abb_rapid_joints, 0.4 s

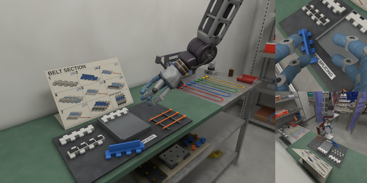R joints 63 33 126 127 35 -65, 528 -469 213, 68 -33 -65, -48 -87 -6, 44, tips 18 -36 147, 18 25 147, -18 25 147, -18 -25 147. Torso joints 584. Base. Camera 841 39 490, -44 -81 -39, -87 49 -3
MoveAbsJ [62.8,33.4,126.5,127.3,34.7,-64.6], vmax, fine, tool0;
g_MoveTo 44.4;
Set_thumb [18.4,-35.5,147.0];
Set_index [18.4,24.9,147.1];
Set_middle [-18.4,24.9,147.1];
Set_ring [-18.4,-24.9,147.1];
Set_torso [584.2];
Set_base [0.0,0.0,0.0];

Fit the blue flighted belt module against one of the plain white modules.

MoveAbsJ [56.3,43.8,117.3,126.4,33.2,-68.0], vmax, fine, tool0;
g_MoveTo 22.3;
Set_thumb [18.4,-20.2,146.5];
Set_index [18.4,18.2,146.1];
Set_middle [-18.4,18.2,146.1];
Set_ring [-18.4,-18.2,146.1];
